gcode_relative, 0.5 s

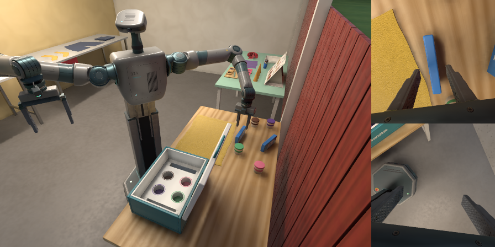R 329 -480 457, 0 0 -100, 0 -100 0, 128. L 361 591 109, 0 -1 -100, 86 51 0, 56. Base. Camera 1242 -291 974, -73 36 -58, 45 89 -1

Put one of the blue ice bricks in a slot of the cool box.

T1 G91 G1 X-0.2 Y-0.3 Z-0.1
T2 G91 G1 X0.0 Y0.3 Z-1.2
